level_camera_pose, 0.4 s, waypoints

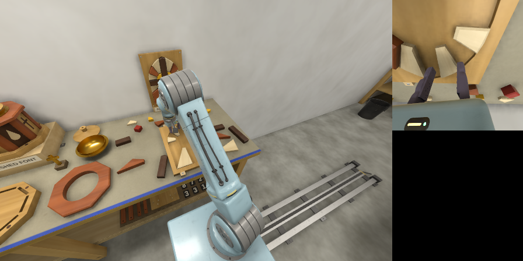R -143 570 571, 0 100 1, -79 0 -61, 45. Base. Head -22 45. Camera 1456, 0 71 71, 100 0 0
R464642393500600501421500439045 B500500500 E500500

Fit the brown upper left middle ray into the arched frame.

R459639400500600501453501412048
